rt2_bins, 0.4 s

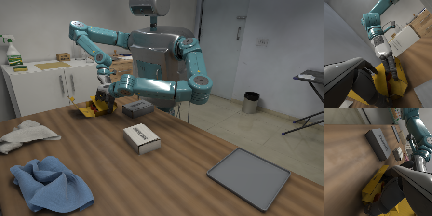R 458 -21 22, 32 -18 -93, 15 98 -14, 48, tips 15 3 124, 15 89 125, 6 44 75. L 501 43 48, 6 -43 -90, -12 89 -43, 53, tips 15 0 124, 15 -92 126, 6 -44 72. Base. Camera 948 803 408, -69 -60 -40, -67 74 3

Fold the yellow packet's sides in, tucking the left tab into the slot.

0 128 128 128 128 128 128 127 128 128 128 128 128 128 128 128 128 128 124 127 138 129 126 119 128 128 128 128 128 128 128 128 128 128 128 128
